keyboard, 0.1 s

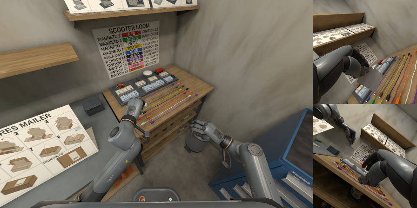R 204 510 291, -55 63 54, -45 -77 44, 30, tips 17 24 124, 26 70 125, 6 70 125, -13 40 67. L -76 412 382, 12 67 73, -10 74 -66, 0, tips 17 -42 122, 24 -53 124, 6 -51 123, -14 -43 57. Base. Head -1 47. Camera 1425, 0 73 69, 100 0 0

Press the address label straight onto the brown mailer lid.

-
